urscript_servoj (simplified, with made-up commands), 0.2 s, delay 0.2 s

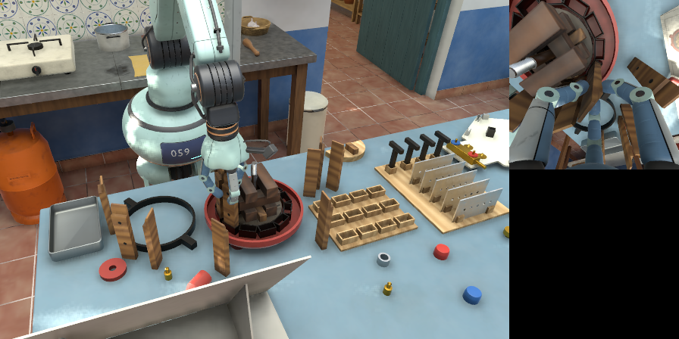R joints 0 24 97 3 52 58, 492 8 142, -2 4 -100, 50 -87 -5, 21, tips 0 -17 148, 16 10 147, -17 10 147. Torso joints 280. Base. Camera 1129 -180 687, -75 29 -59, 36 93 1
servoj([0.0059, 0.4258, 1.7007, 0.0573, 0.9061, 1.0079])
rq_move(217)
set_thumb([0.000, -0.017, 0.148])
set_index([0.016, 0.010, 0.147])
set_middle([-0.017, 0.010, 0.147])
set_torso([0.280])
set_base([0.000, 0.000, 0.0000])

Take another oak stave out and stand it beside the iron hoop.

servoj([0.0060, 0.4118, 1.6945, 0.0564, 0.9262, 1.0091])
rq_move(220)
set_thumb([0.000, 0.015, 0.124])
set_index([-0.019, -0.012, 0.116])
set_middle([0.019, -0.012, 0.117])
